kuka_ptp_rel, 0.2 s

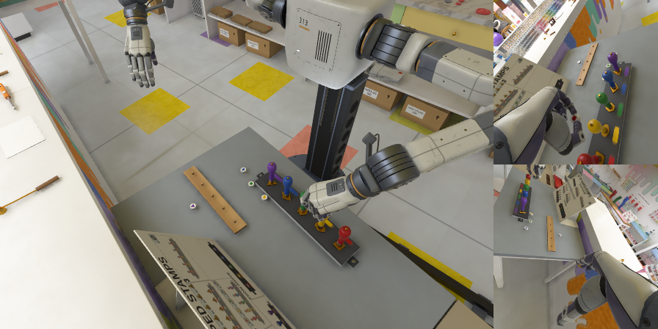R joints -39 117 42 97 129 -55 -32, 540 -319 1113, 0 0 -100, 65 76 0, 96, tips 15 -12 123, 21 106 124, 4 106 125, -13 107 122, -28 104 102. L joints 117 75 -123 104 114 -49 -32, 516 338 996, 0 0 -100, -65 76 0, 6, tips 18 -31 107, 18 -60 108, 6 -45 63, -10 -43 56, -22 -41 51. Torso joints 695. Base. Camera 885 500 1638, -42 -48 -77, -71 70 -5

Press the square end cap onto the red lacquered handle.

L: PTP_REL {A1 0.63, A2 3.29, A3 0.33, A4 -0.03, A5 -2.55, A6 -1.12, A7 2.43}
L: GRIP(0.0)
